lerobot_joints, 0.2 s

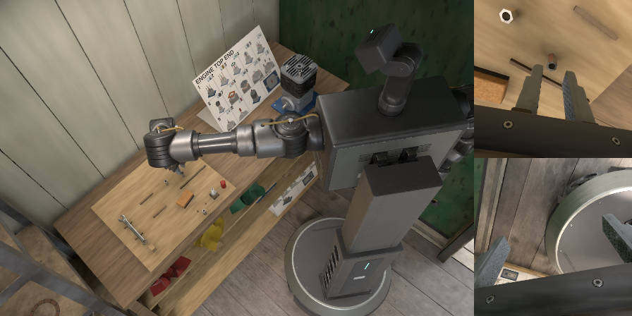R joints 17 28 -123 57 0 -25 -136, 106 -323 537, 0 0 -100, -97 26 0, 110. L joints 84 87 -123 88 -51 1 -31, 294 665 924, 0 -1 -100, 84 -54 0, 25. Torso joints 891. Base. Camera -563 411 2332, 52 1 -85, -13 -99 -9
{"right_j1.pos": 16.9, "right_j2.pos": 27.5, "right_j3.pos": -123.0, "right_j4.pos": 56.8, "right_j5.pos": -0.3, "right_j6.pos": -24.9, "right_j7.pos": -136.0, "right_grip.pos": 100, "left_j1.pos": 84.1, "left_j2.pos": 87.2, "left_j3.pos": -123.0, "left_j4.pos": 88.4, "left_j5.pos": -51.1, "left_j6.pos": 1.1, "left_j7.pos": -30.9, "left_grip.pos": 23, "t1.pos": 891.3, "forward.pos": 0.0, "left.pos": 0.0, "turn_left.pos": 0.0}

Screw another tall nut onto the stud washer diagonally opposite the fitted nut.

{"right_j1.pos": 17.0, "right_j2.pos": 27.5, "right_j3.pos": -123.0, "right_j4.pos": 56.8, "right_j5.pos": -0.4, "right_j6.pos": -24.9, "right_j7.pos": -135.9, "right_grip.pos": 100, "left_j1.pos": 83.0, "left_j2.pos": 86.5, "left_j3.pos": -123.6, "left_j4.pos": 87.7, "left_j5.pos": -49.5, "left_j6.pos": 1.3, "left_j7.pos": -30.8, "left_grip.pos": 23, "t1.pos": 891.3, "forward.pos": -0.1, "left.pos": 0.0, "turn_left.pos": 0.0}
